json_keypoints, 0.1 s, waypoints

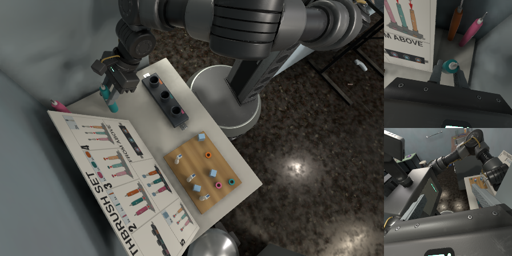R 351 -138 1288, -28 89 -35, 96 29 -5, 110. L 673 124 912, 56 12 -82, 21 -98 0, 26. Base. Camera 643 472 1500, -25 -26 -93, -90 43 12
{"right": {"points": [384.9, -245.0, 1329.8, 288.5, -156.7, 1290.7, 412.9, -119.3, 1284.8]}, "left": {"points": [605.1, 109.2, 1010.4, 677.6, 101.5, 912.4, 668.2, 146.3, 912.6]}, "base": [0.0, 0.0, 0.000]}

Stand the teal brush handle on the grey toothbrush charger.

{"right": {"points": [384.5, -244.9, 1330.3, 288.2, -156.5, 1291.1, 412.6, -119.1, 1285.2]}, "left": {"points": [582.5, 125.0, 1015.6, 652.3, 118.7, 917.7, 651.4, 138.8, 917.8]}}
